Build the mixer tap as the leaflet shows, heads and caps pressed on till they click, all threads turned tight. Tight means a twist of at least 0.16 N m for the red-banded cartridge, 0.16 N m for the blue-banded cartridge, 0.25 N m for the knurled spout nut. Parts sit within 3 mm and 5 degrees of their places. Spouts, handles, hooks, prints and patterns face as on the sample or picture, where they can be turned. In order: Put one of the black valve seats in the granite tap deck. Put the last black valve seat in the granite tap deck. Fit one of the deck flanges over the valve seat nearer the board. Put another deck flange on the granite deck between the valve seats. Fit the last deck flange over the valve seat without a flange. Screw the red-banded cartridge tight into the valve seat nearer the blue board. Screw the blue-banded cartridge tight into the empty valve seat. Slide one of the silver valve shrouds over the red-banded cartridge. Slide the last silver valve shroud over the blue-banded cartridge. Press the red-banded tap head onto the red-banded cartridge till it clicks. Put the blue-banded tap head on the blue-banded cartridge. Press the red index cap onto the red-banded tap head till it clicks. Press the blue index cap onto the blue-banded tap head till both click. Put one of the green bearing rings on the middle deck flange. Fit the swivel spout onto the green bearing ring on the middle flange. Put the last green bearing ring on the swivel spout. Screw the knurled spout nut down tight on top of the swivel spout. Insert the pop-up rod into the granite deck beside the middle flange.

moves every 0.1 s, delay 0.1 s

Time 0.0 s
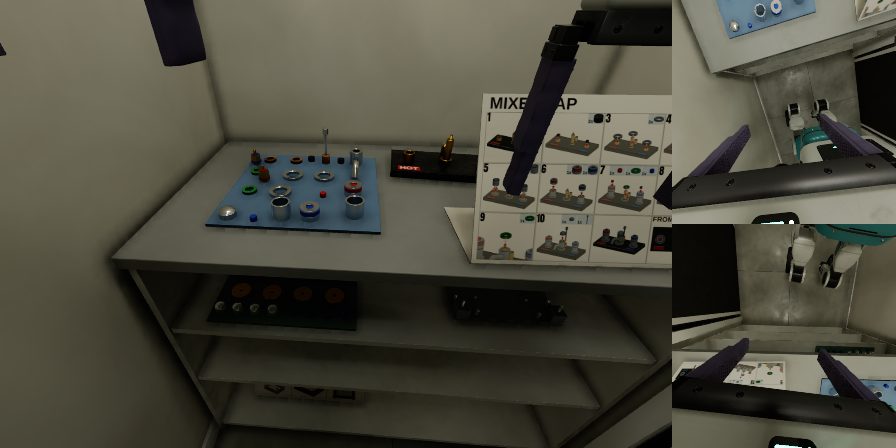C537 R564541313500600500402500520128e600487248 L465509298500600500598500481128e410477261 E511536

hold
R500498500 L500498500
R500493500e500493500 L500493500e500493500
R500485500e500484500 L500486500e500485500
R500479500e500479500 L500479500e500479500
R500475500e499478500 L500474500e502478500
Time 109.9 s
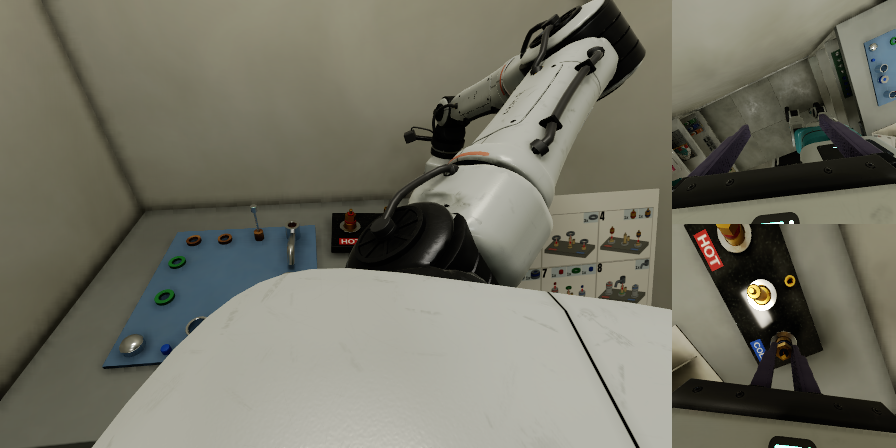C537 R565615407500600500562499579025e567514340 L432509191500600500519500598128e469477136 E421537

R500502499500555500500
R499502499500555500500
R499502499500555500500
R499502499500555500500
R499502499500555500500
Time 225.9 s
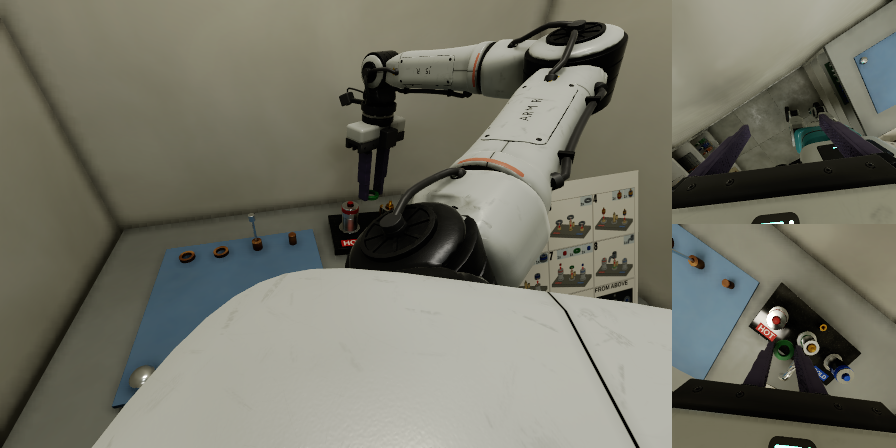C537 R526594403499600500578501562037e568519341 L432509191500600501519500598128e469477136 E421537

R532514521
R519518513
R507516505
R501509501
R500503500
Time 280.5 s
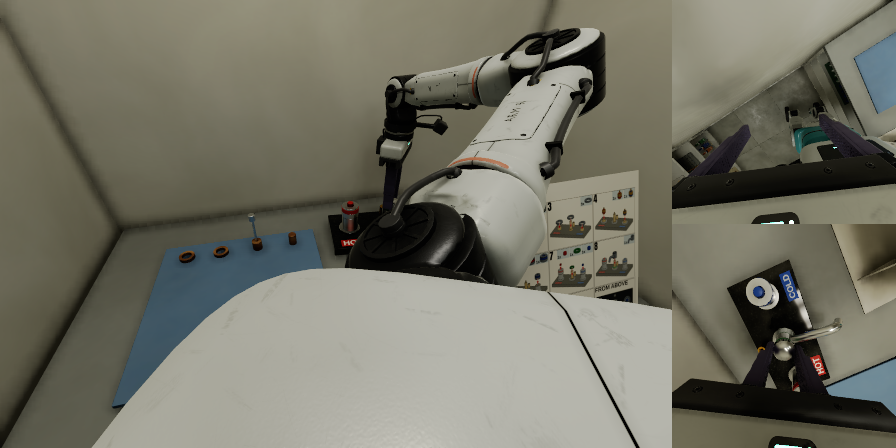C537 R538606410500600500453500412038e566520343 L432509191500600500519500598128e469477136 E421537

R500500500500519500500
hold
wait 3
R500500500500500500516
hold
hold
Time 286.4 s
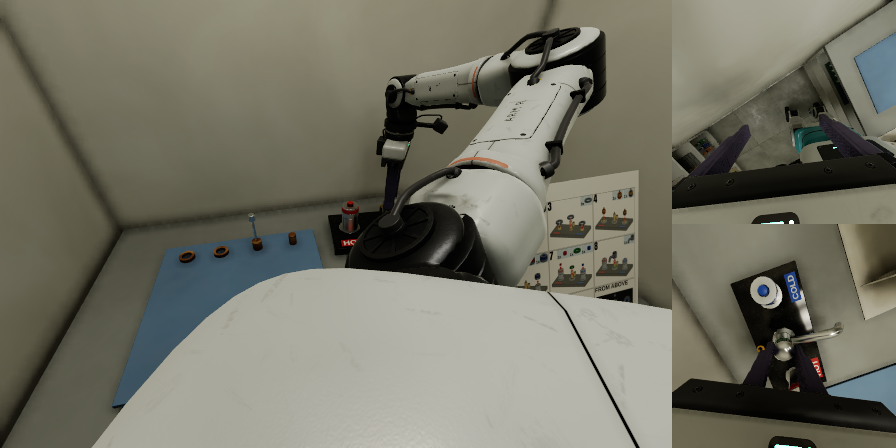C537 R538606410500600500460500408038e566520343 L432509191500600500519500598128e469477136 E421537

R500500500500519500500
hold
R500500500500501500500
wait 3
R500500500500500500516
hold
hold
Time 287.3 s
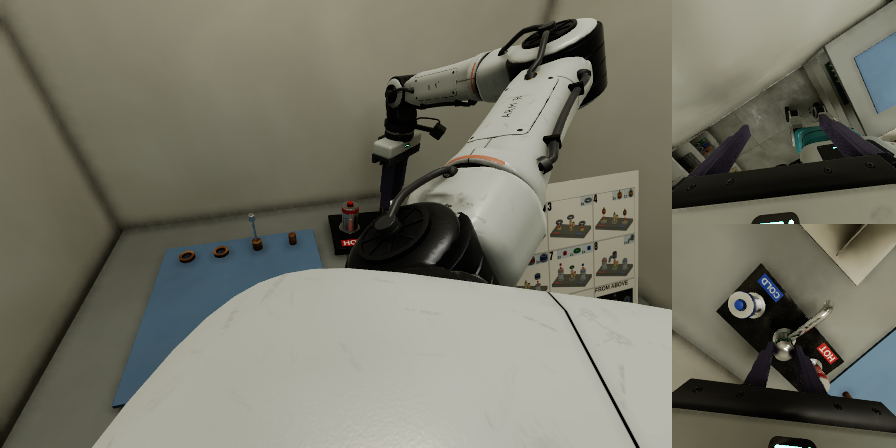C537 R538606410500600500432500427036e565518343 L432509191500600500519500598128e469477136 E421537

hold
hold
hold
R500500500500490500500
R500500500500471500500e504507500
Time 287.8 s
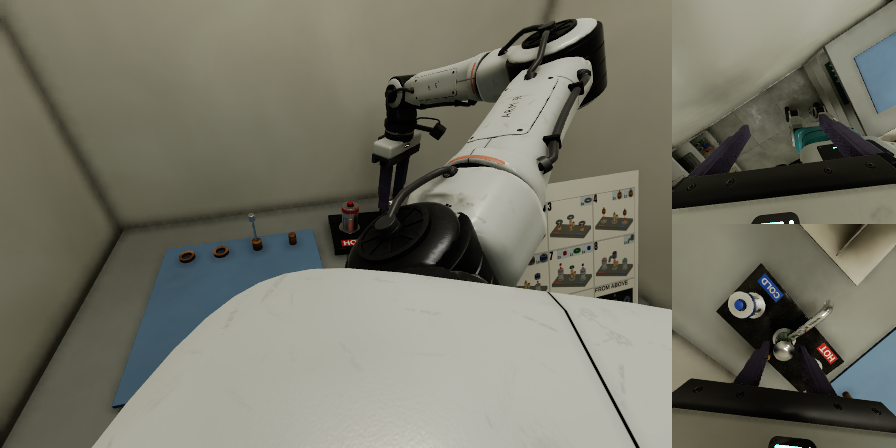C537 R538606410500600500433500426052e565518343 L432509191500600500519500598128e469477136 E421537

R500500500500458500500
R500500500500454500500
R500500500500464500500
R500500500500483500500
hold
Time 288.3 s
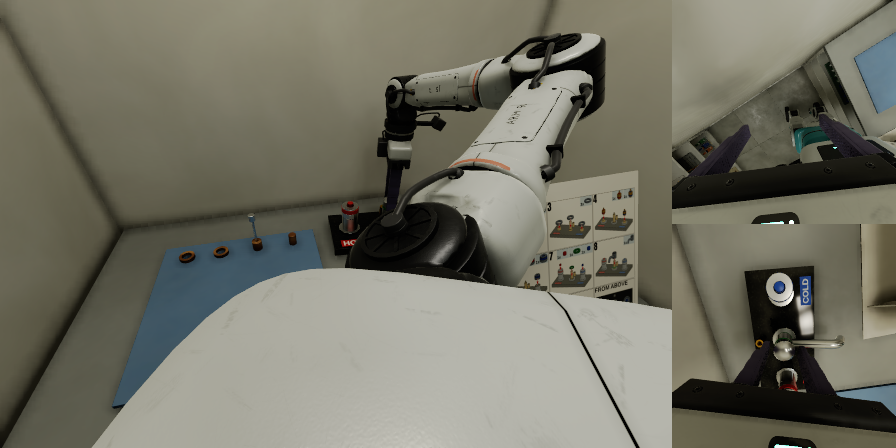C537 R538606410500600500494500400052e567521343 L432509191500600500519500598128e469477136 E421537

hold
R500500500500500500477
hold
hold
hold
hold
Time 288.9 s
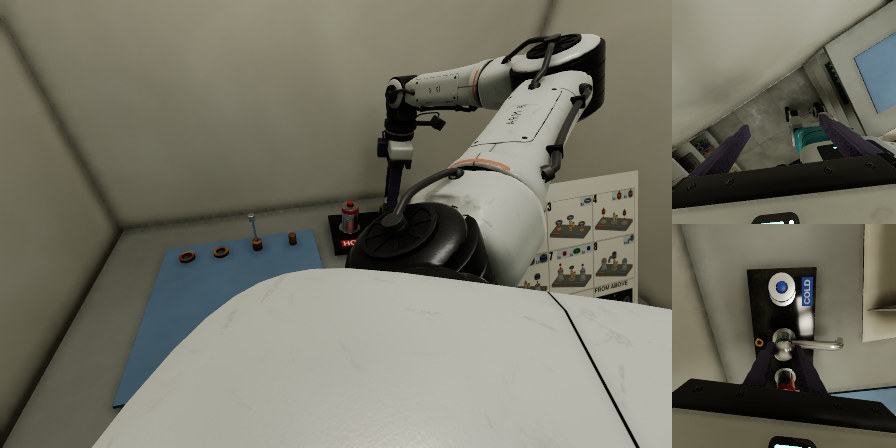C537 R538606410500600500495500400037e567521343 L432509191500600500519500598128e469477136 E421537

hold
R500500500500511500500e501501499
R500500500500530500490
R500500500500543500500
R500500500500546500500e496492500
R500500500500538500500
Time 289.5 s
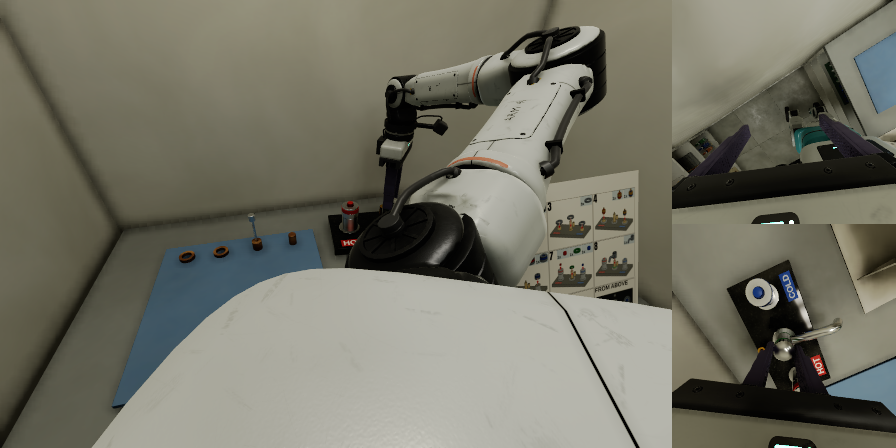C537 R538606410500600500452500412038e566520343 L432509191500600500519500598128e469477136 E421537

R500500500500519500500
R500500500500505500500
hold
hold
hold
hold
R500500500500501500516
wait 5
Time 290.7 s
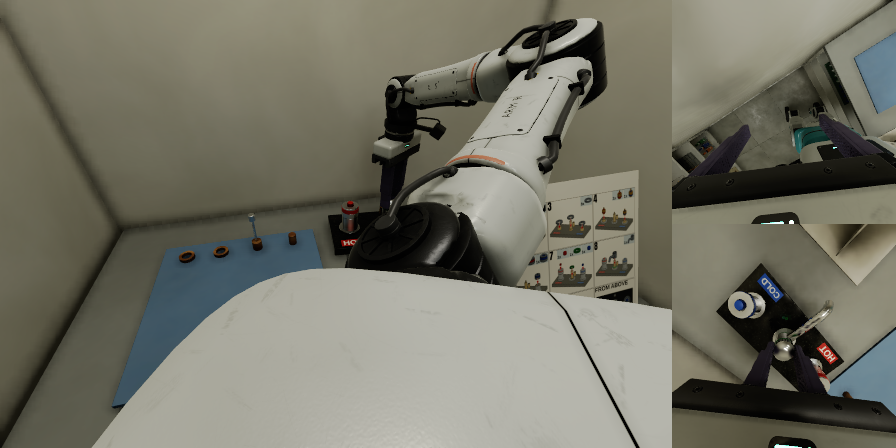C537 R538606410500600500432500427036e565518343 L432509191500600500519500598128e469477136 E421537

hold
R500500500500500500500
R500500500500489500500
R500500500500471500500e504507500
R500500500500458500500
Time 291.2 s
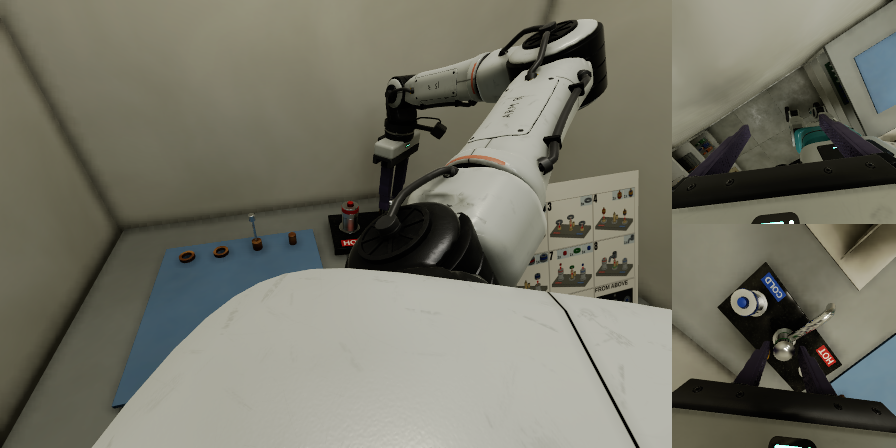C537 R538606410500600500441500419052e565518343 L432509191500600500519500598128e469477136 E421537

R500500500500454500500
R500500500500464500500
R500500500500483500500
hold
hold
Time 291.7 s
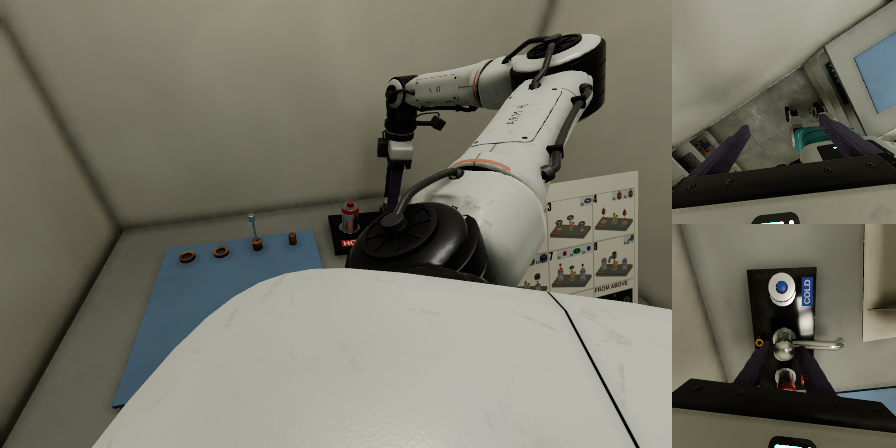C537 R538606410500600500495500400052e567521343 L432509191500600500519500598128e469477136 E421537

R500500500500500500477
hold
hold
hold
hold
hold
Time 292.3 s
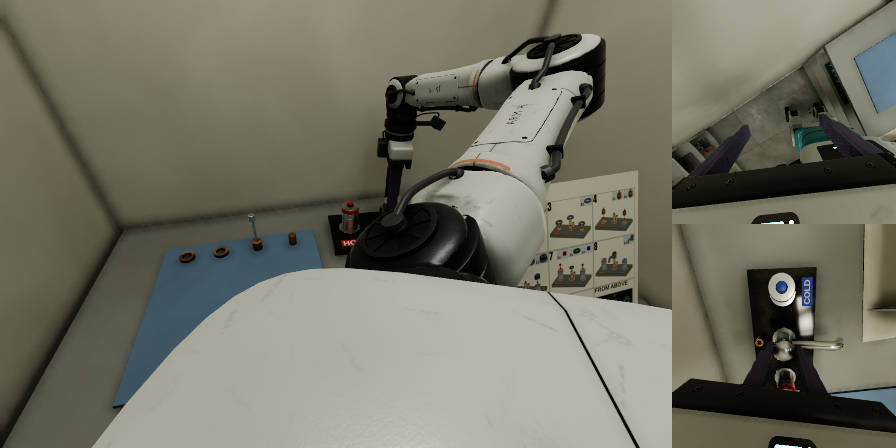C537 R538606410500600500495500400037e567521343 L432509191500600500519500598128e469477136 E421537

R500500500500511500500e501502500
R500500500500529500500
R500500500500542500500
R500500500500547500490
R500500500500538500500e497495500
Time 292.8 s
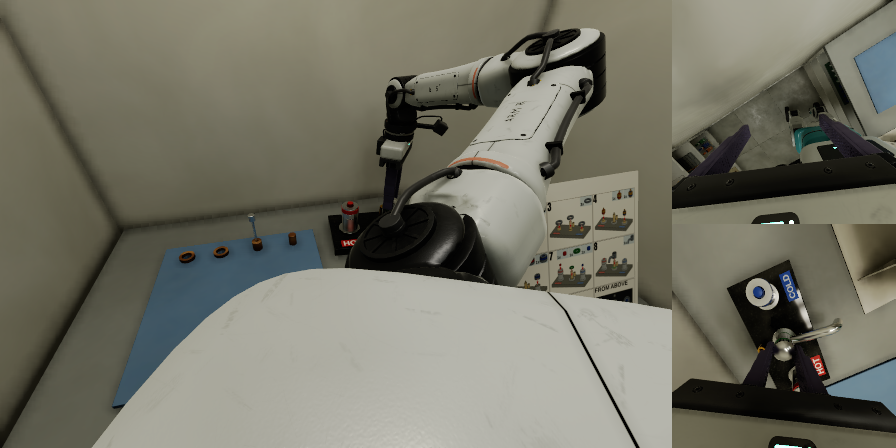C537 R538606410500600500453500412038e566520343 L432509191500600500519500598128e469477136 E421537

R500500500500519500500
hold
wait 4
R500500500500500500516
hold
hold
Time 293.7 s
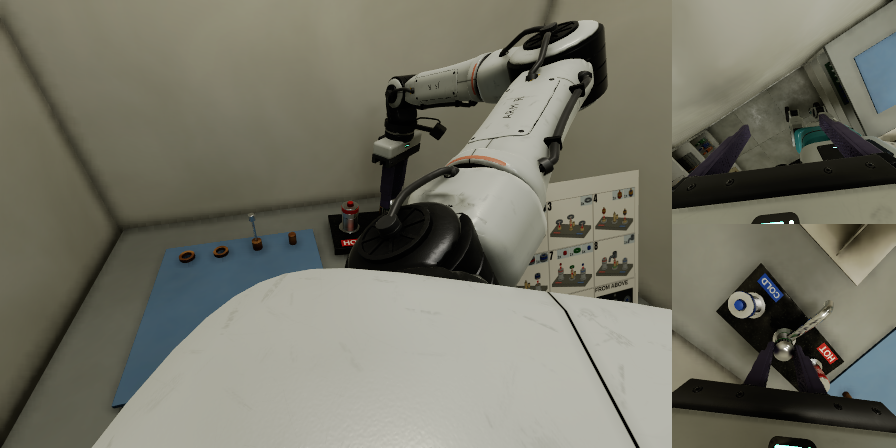C537 R538606410500600500432500427036e565519343 L432509191500600500519500598128e469477136 E421537

hold
hold
hold
R500500500500490500500
R500500500500471500500
R500500500500458500500
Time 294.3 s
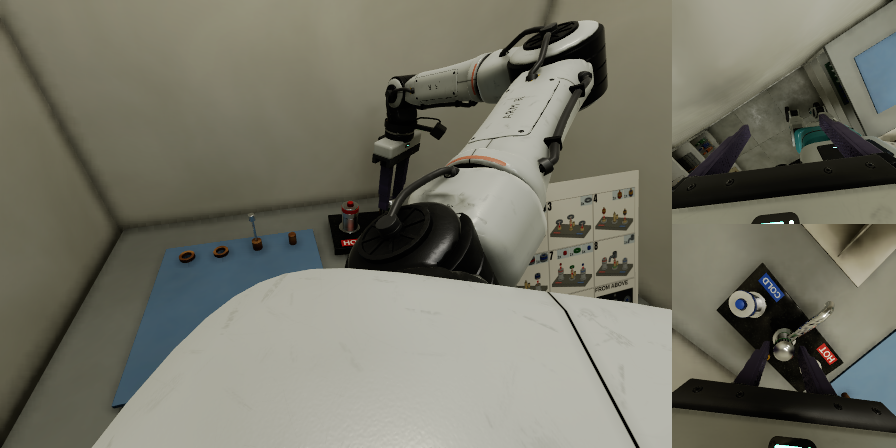C537 R538606410500600500436500423052e565519343 L432509191500600500519500598128e469477136 E421537

R500500500500454500500e504508500
R500500500500464500500
R500500500500483500500
hold
hold
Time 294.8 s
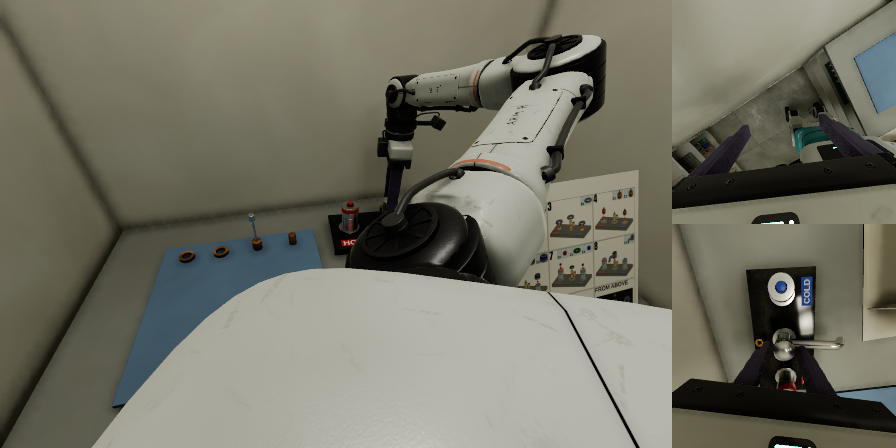C537 R538606410500600500495500400052e567522343 L432509191500600500519500598128e469477136 E421537

R500500500500500500477
hold
hold
hold
hold
hold
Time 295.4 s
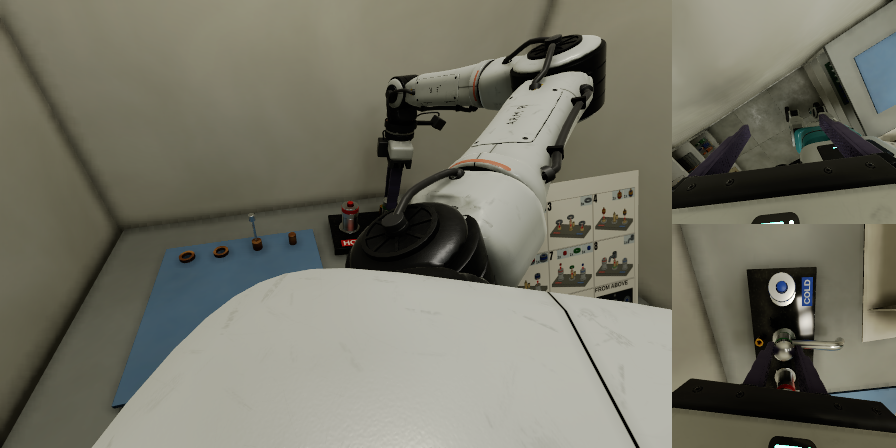C537 R538606410500600500495500400037e567522343 L432509191500600500519500598128e469477136 E421537

R500500500500511500500
R500500500500530500490e499497500
R500500500500543500500
R500500500500546500500
R500500500500538500500e497496501
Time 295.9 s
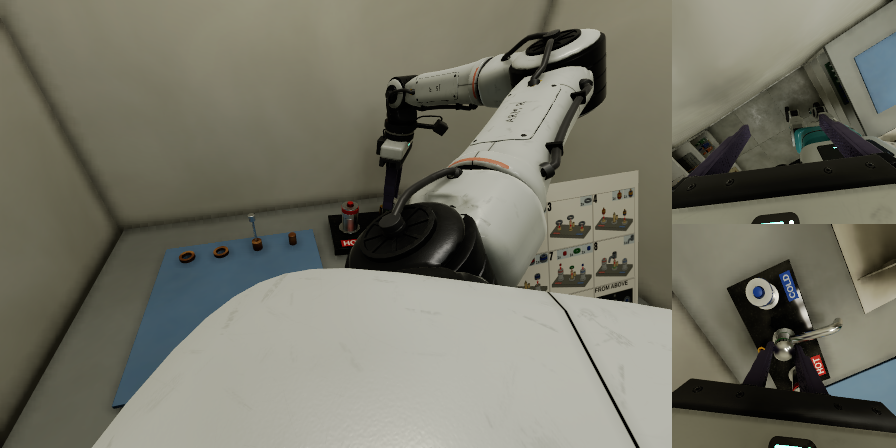C537 R538606410500600500453500412038e566520343 L432509191500600500519500598128e469477136 E421537

R500500500500520500500
hold
hold
hold
R500500500500506500500
R500500500500511500500
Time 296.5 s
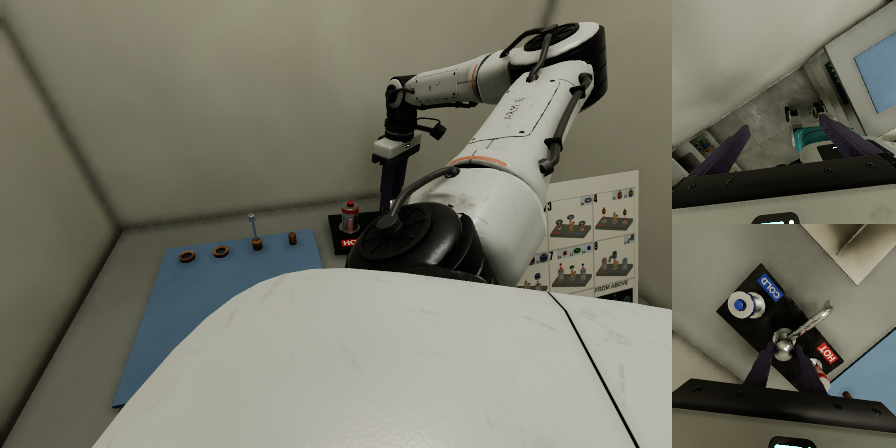C537 R538606410500600500431500427036e566519343 L432509191500600500519500598128e469477136 E421537

R500500500500510500500
hold
hold
R500500500500503500520
hold
hold
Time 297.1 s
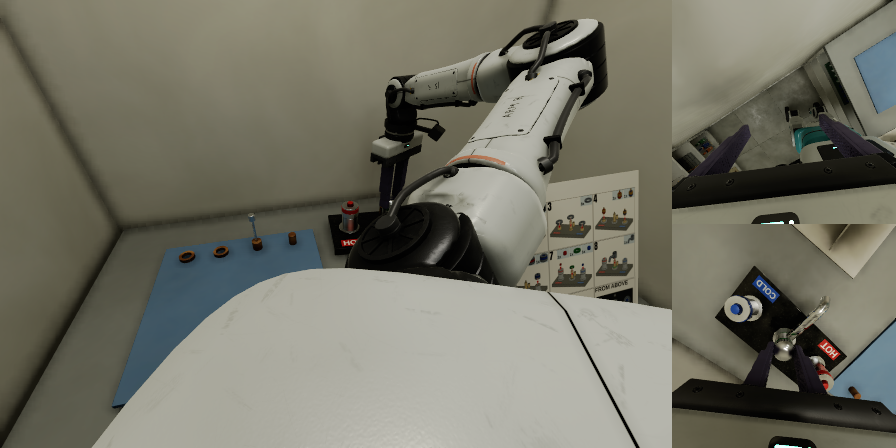C537 R538606410500600500425500434036e565518343 L432509191500600500519500598128e469477136 E421537

hold
hold
hold
hold
hold
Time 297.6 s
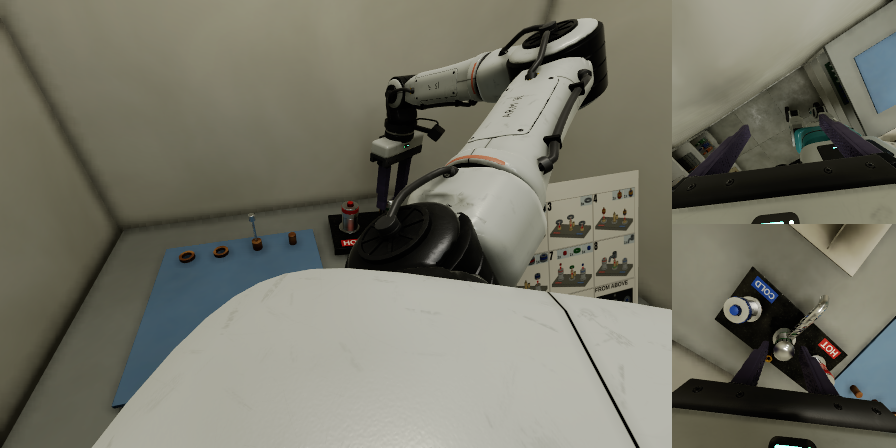C537 R538606410500600500424500435057e565518343 L432509191500600500519500598128e469477136 E421537

R500492500
R499482499500499500480
R497470499501497501500
R491462498503495503500
R476468494503492504500e505492491
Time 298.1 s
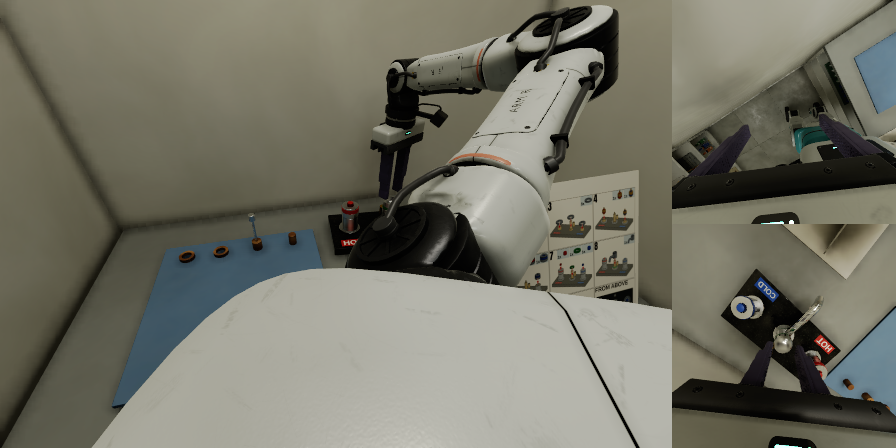C537 R537596410499600502426500433037e566515341 L432509191500600500519500598128e469477136 E421537

R461480491503490504500e501497497
R452492490503489504500e497499502
R449498490503488504500e495502506
R449501490502488503500
R449501490501489501500
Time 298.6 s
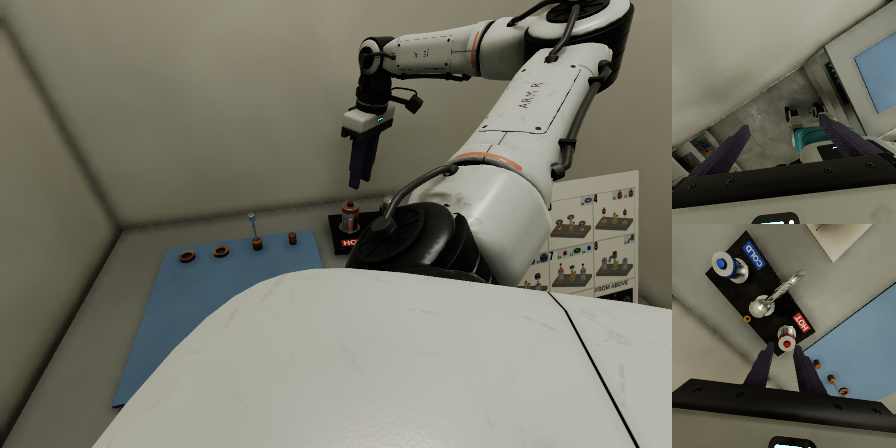C537 R514589405491599507441500420037e565513340 L432509191500600500519500598128e469477136 E421537

R450502489500489500500
R449502489499489501500
R449501489499489501500e477512519
R450500489500488501500e476516520
R450501489500488500500
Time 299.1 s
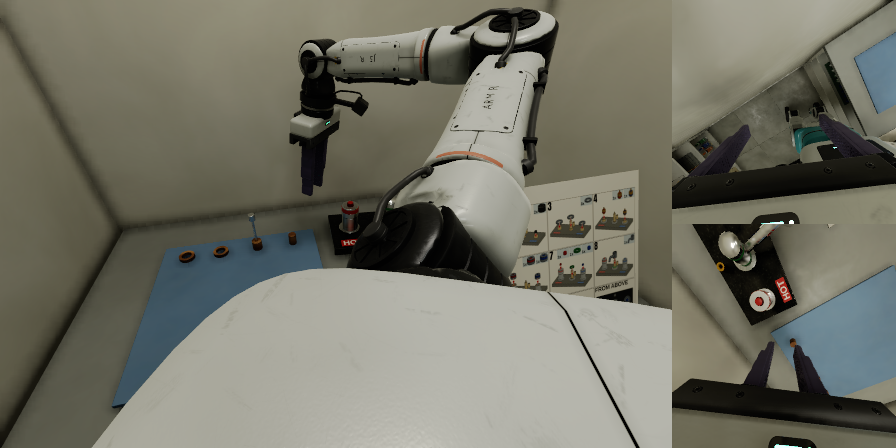C537 R486589400490599504459500409037e554516350 L432509191500600500519500598128e469477136 E421537

R450501490500489500500
R450502490500489501500
R451503490500489501500
R459511491500489500500
R468520494501489500500
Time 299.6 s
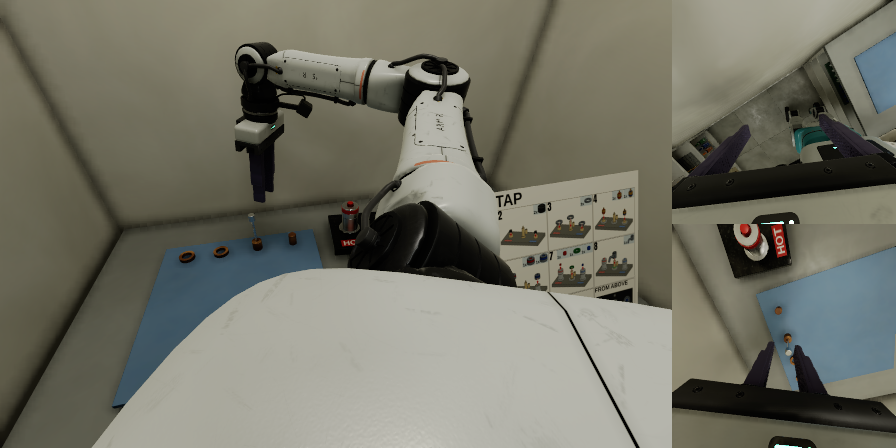C537 R459591394489599502479499402037e537530361 L432509191500600500519500598128e469477136 E421537

R481520497501491501500
R493515499500493501500
R499508500
hold
hold
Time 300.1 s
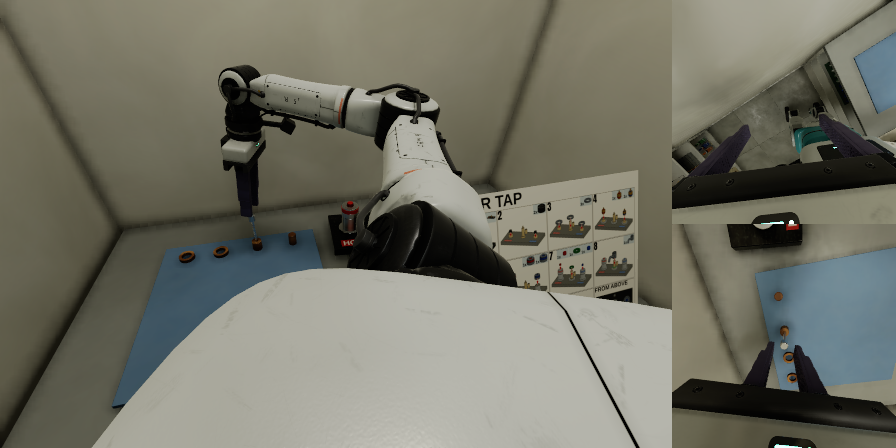C537 R453599393488599500492499400037e529540363 L432509191500600500519500598128e469477136 E421537

hold
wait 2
R500508500
R500515499
R500517499
R500515500
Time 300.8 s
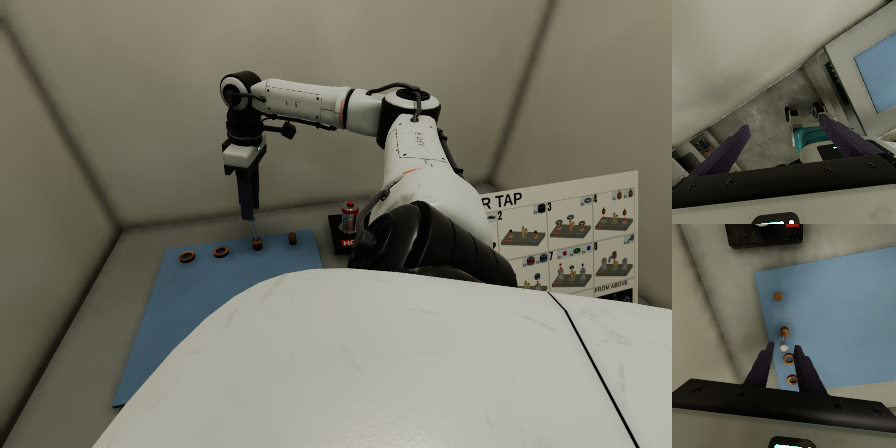C537 R453602393488599501492500400037e530539363 L432509191500600500519500598128e469477136 E421537

R500509500
R500503500
hold
R500500500500500500464
hold
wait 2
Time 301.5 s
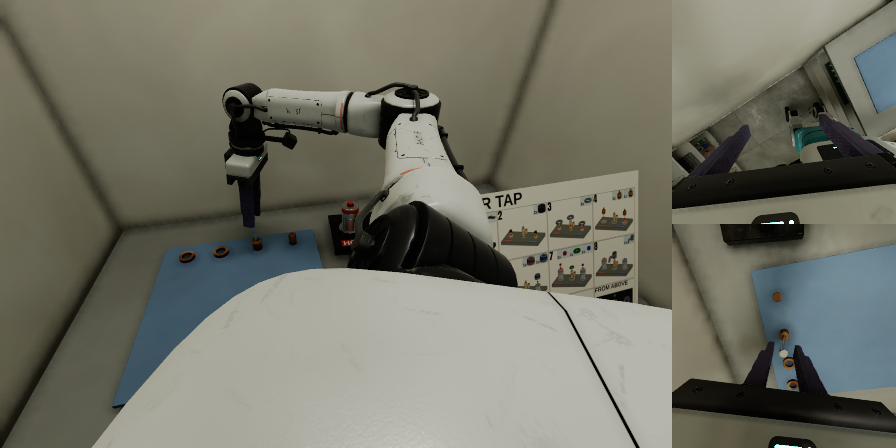C537 R453606393488599501492500400037e530539363 L432509191500600500519500598128e469477136 E421537

hold
hold
hold
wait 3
Re501494499
Re500489499
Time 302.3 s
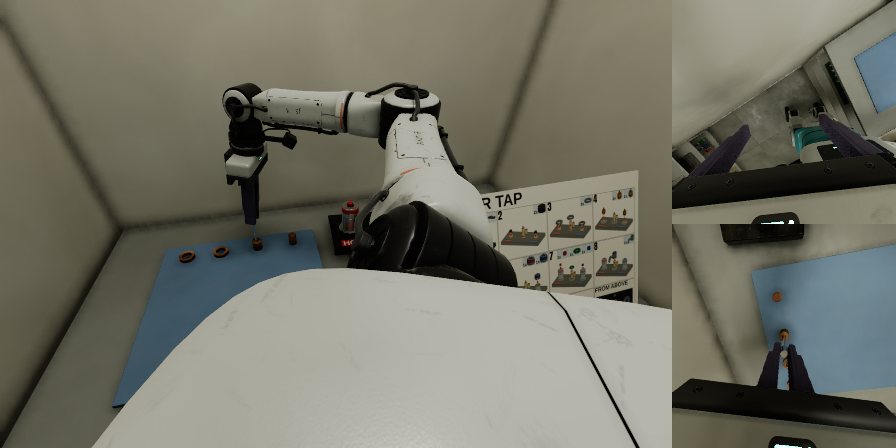C537 R453606393488599501492500400014e530539363 L432509191500600500519500598128e469477136 E421537

Re499487499
Re498487499
Re498483498
Re497479497
Re495475496
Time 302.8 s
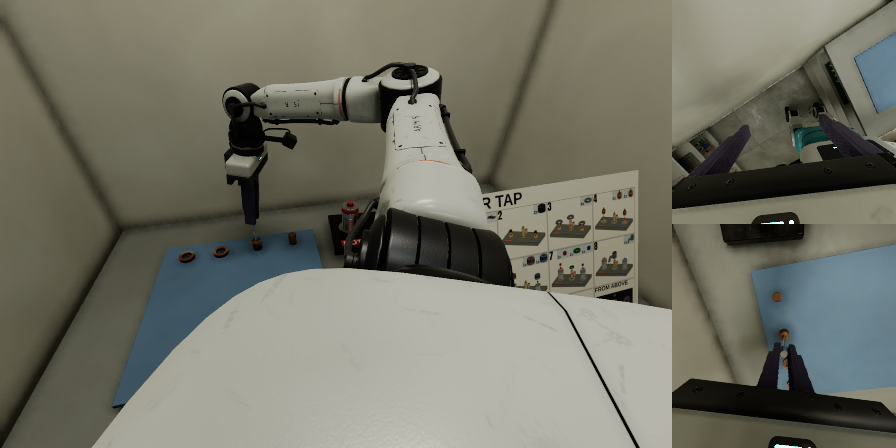C537 R453606393488599501492500400014e529531363 L432509191500600500519500598128e469477136 E421537

Re492473495
Re494481496
hold
hold
R500498501
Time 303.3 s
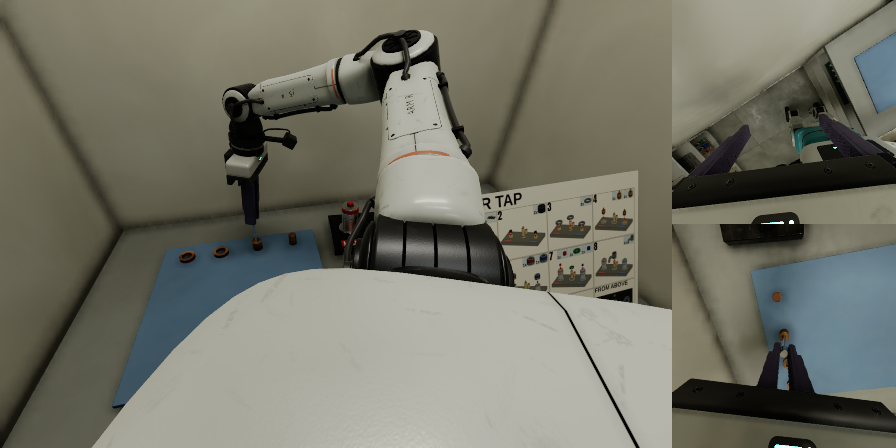C537 R453606393488599501492500400014e527522361 L432509191500600500519500598128e469477136 E421537

R500491500
R500481500
R500473500
R501467501
R509463507500503500500
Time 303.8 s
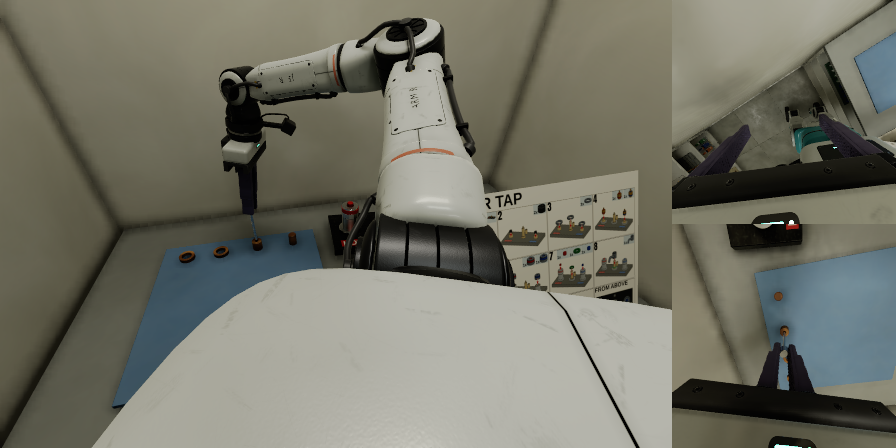C537 R453597393488599501492500400014e527518360 L432509191500600500519500598128e469477136 E421537

R519465515500506500500
R532478525500509500500
R541492531500511500500
R546499533500513499500
R547500532500513499500
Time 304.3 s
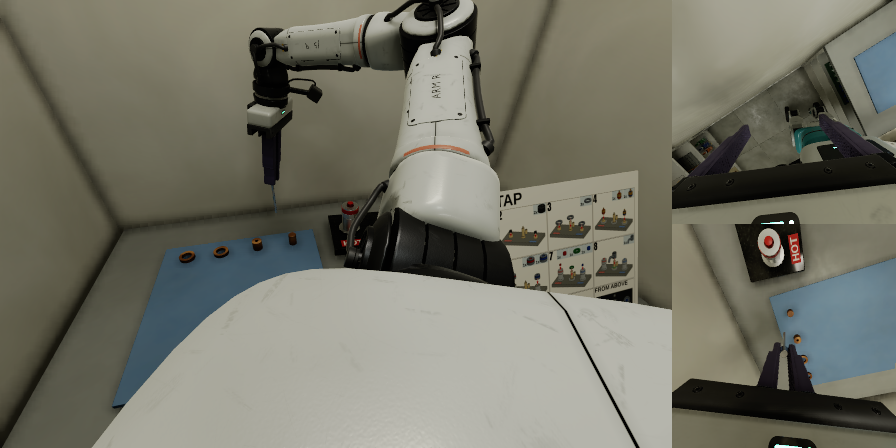C537 R468585404487599502477499403014e534513356 L432509191500600500519500598128e469477136 E421537

R548501529501513499500
R550501526501513499500
R552501523500513499500
R553502520500512499500
R554502516500512499500
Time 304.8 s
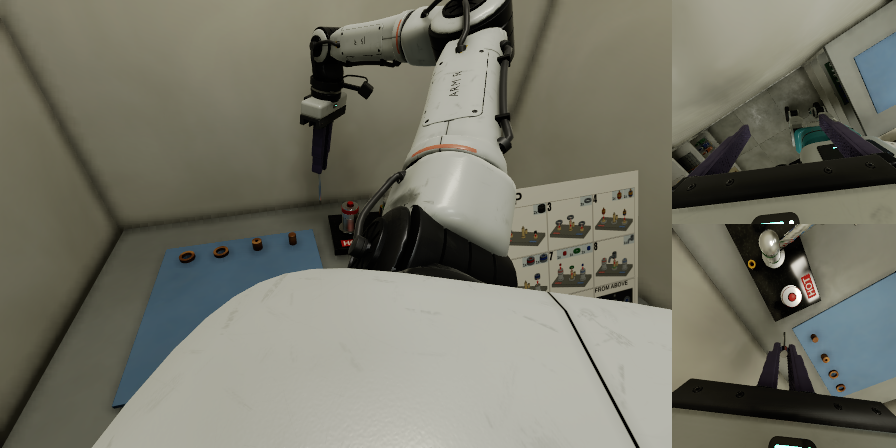C537 R495586419489599505453499411014e543511353 L432509191500600501519499598128e469477136 E421537

R554503512500513499500
R555503508500513500500e520500490
R555504505500513500500e521501489
R551506502500513499500e518500490
R544507502500512499500
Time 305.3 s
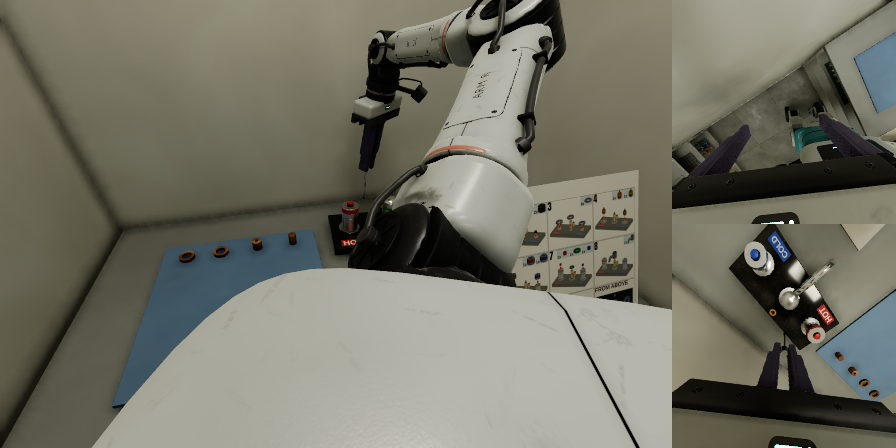C537 R525588424490599508434499425014e553511348 L432509191500600501519500598128e469477136 E421537

R529510501500510499500
R515512501500507499500
R505508500500504499500
hold
hold
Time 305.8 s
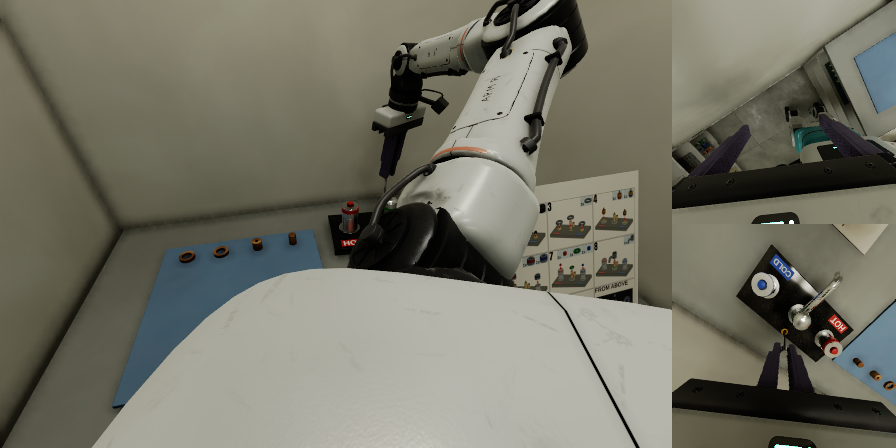C537 R536593424492599509424500435014e557511346 L432509191500600500519500598128e469477136 E421537

R500500500
hold
R500505500
R500509500
R500514500
R500518500
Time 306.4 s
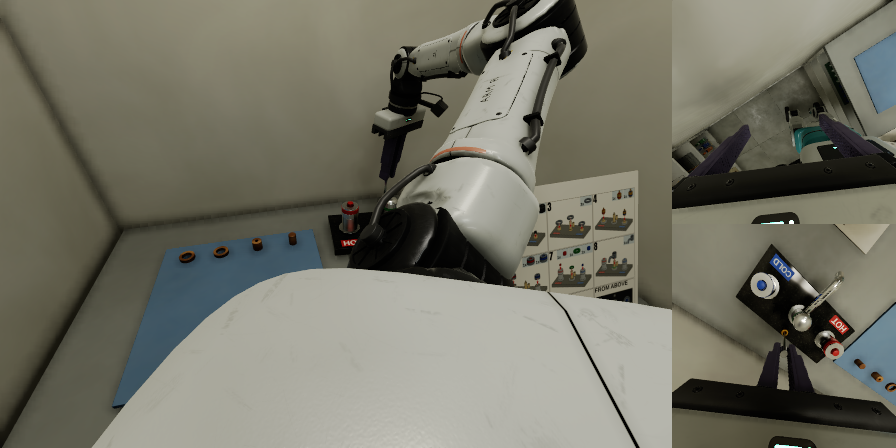C537 R536595424492599509424500435014e557512346 L432509191500600500519500598128e469477136 E421537

R501518500
R500514500
R500508500
hold
hold
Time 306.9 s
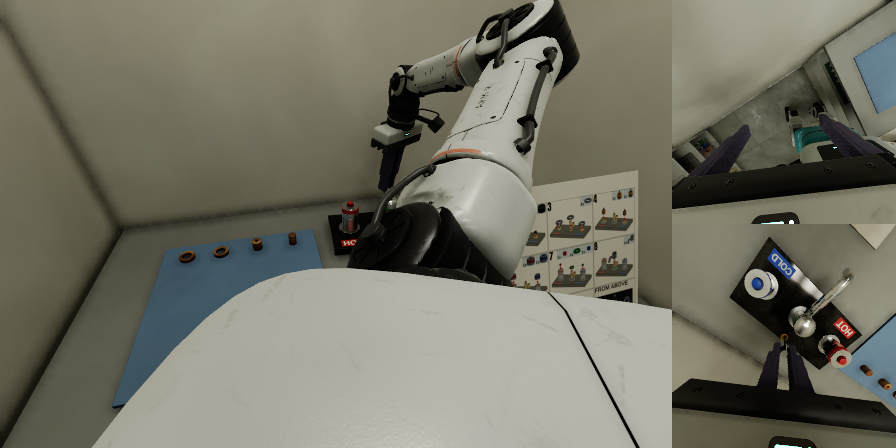C537 R536602424492599509424500435014e557514347 L432509191500600500519500598128e469477136 E421537

R500500500500500500520
hold
hold
hold
hold
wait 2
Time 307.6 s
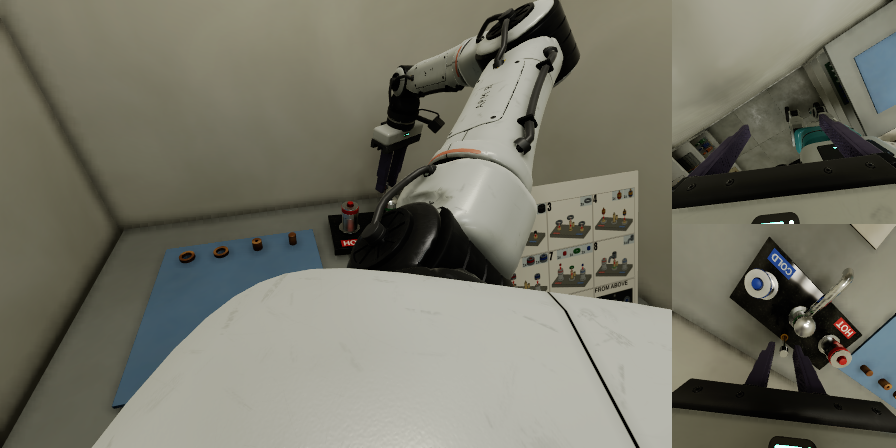C537 R536602424492599509424500435034e557514347 L432509191500600500519500598128e469477136 E421537

hold
hold
hold
R500491500
R500480499500500500540
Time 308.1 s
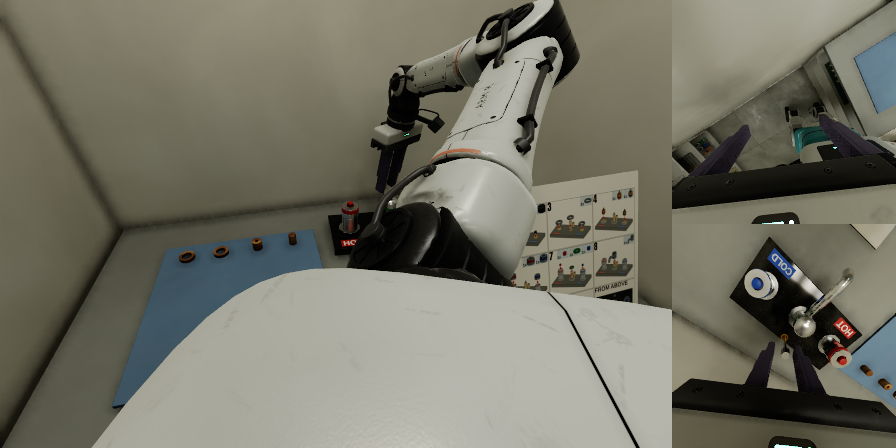C537 R536602424492599509424500435034e557514347 L432509191500600500519500598128e469477136 E421537

R500466494499500499540
R499457487497500497540e498482492
R497461476496500496535e501479486
R496472468496500497500
R497483471495500497500
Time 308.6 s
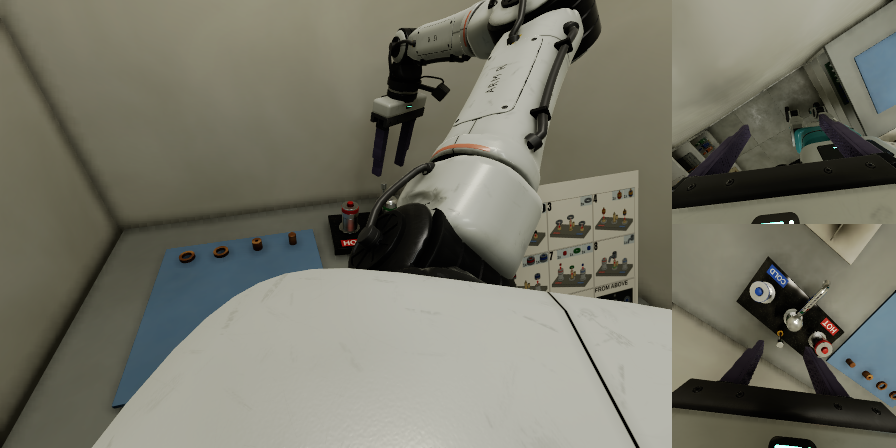C537 R536585418496600506424501435074e557506342 L432509191500600500519500598128e469477136 E421537

R498491480495500497500
R498497490
hold
R500500500
hold
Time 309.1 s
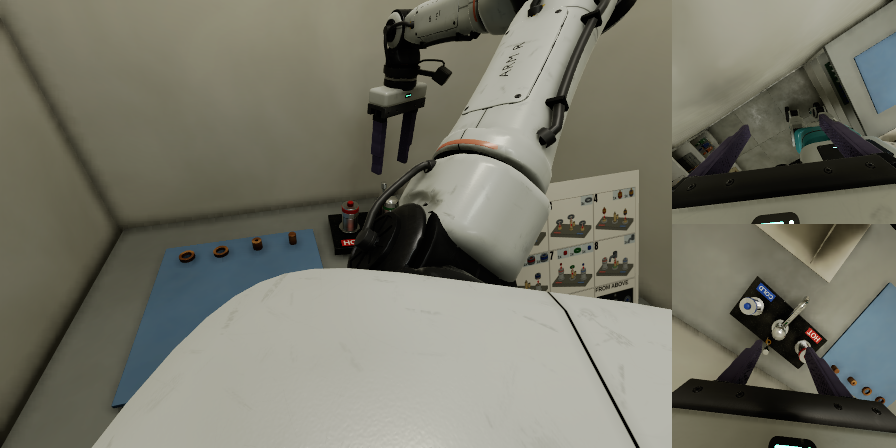C537 R534579409500600500424500435080e557500338 L432509191500600500519500598128e469477136 E421537

hold
hold
hold
hold
hold
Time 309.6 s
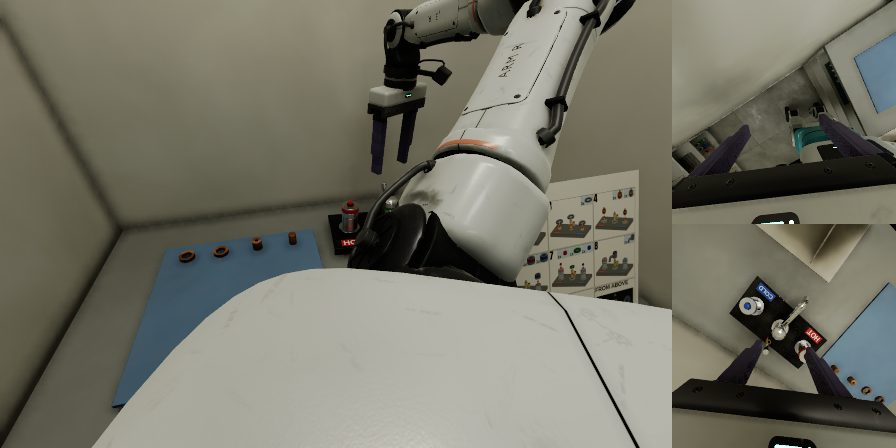C537 R534579409500600500424500435080e557500338 L432509191500600500519500598128e469477136 E421537

hold
hold
hold
hold
hold
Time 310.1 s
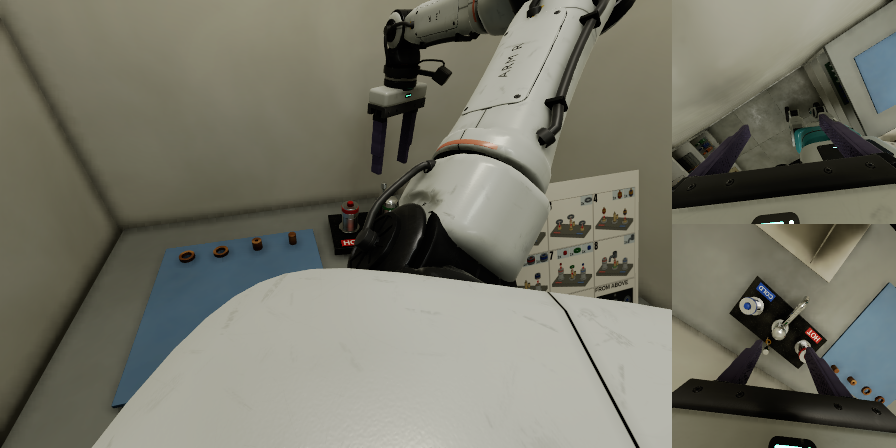C537 R534580409500600500424500435080e557500338 L432509191500600500519500598128e469477136 E421537

done
